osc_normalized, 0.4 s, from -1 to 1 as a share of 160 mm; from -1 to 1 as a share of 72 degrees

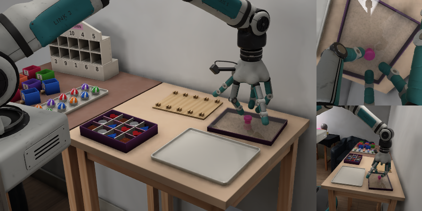R 653 -351 64, 0 0 -100, 83 -56 0, 36, tips 0 -26 147, 111 -36 131, 15 21 147, -15 21 147, -112 -36 129. Camera -480 -670 613, 80 43 -42, 46 -89 -4

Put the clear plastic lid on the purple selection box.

[0.001, 0.009, -0.025, 0.000, 0.000, 0.000, 0.55, 0.000, 0.000, 0.000, 0.000, 0.000, 0.000, 0.000, 0.000, 0.000, 0.000, 0.000, 0.000, 0.000, 0.000, 0.000]
